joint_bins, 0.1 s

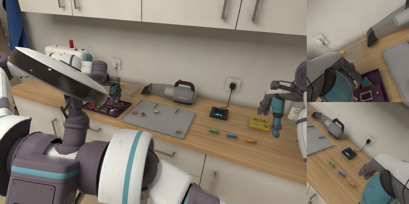R joints -29 68 113 117 99 -98 6, 384 -633 234, 0 0 -100, 100 0 0, 119, tips 21 -14 152, 30 130 154, 6 130 155. L joints 149 44 -104 121 67 -74 81, 719 81 71, 4 -2 -100, -100 1 -4, 40, tips 21 -27 153, 34 -87 155, 9 -87 155. Torso joints 281. Base. Camera -274 -297 623, 87 13 -48, 16 -99 3

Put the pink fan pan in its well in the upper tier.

128 128 128 128 128 128 128 255 128 128 128 128 128 128 128 128 128 129 114 129 125 132 115 149 76 128 128 128 128 128 128 128 128 128 128 128 128 128
